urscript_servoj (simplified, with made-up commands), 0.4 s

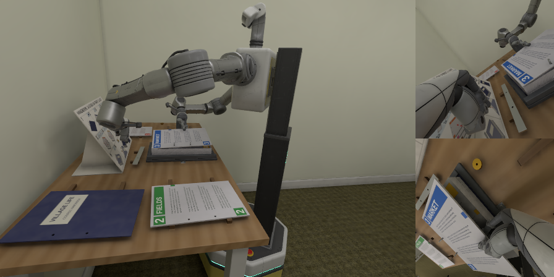R joints 40 23 -52 86 -88 83 -84, 389 101 849, -72 68 -9, 10 -3 -99, 0, tips 18 46 133, 26 61 134, 7 58 134, -11 47 60. L joints -10 87 -8 108 141 -37 -74, 479 456 872, 23 -30 -93, -57 73 -37, 0, tips 22 -47 87, 19 -51 134, 6 -47 80, -11 -43 72. Torso joints 709. Base. Camera -172 1099 1180, 36 -88 -31, -92 -40 6
right: servoj([0.6976, 0.4006, -0.9088, 1.5085, -1.5336, 1.4491, -1.4703])
right: rq_move(255)
right: set_thumb([0.018, 0.046, 0.133])
right: set_index([0.026, 0.061, 0.134])
right: set_middle([0.007, 0.058, 0.134])
right: set_ring([-0.011, 0.047, 0.060])
left: servoj([-0.1731, 1.5229, -0.1397, 1.8771, 2.4597, -0.6393, -1.2945])
left: rq_move(255)
left: set_thumb([0.022, -0.047, 0.087])
left: set_index([0.019, -0.051, 0.134])
left: set_middle([0.006, -0.047, 0.080])
left: set_ring([-0.011, -0.043, 0.072])
set_torso([0.709])
set_base([0.000, 0.000, 0.0000])

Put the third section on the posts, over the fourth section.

right: servoj([0.7873, 0.4044, -0.9689, 1.5518, -1.6235, 1.4850, -1.3005])
right: set_thumb([0.018, 0.045, 0.133])
right: set_index([0.026, 0.062, 0.134])
right: set_middle([0.008, 0.059, 0.134])
right: set_ring([-0.011, 0.046, 0.060])
left: servoj([-0.1723, 1.5226, -0.1401, 1.8766, 2.4596, -0.6398, -1.2941])
left: set_thumb([0.022, -0.048, 0.086])
left: set_index([0.019, -0.052, 0.134])
left: set_middle([0.006, -0.046, 0.081])
left: set_ring([-0.011, -0.043, 0.071])
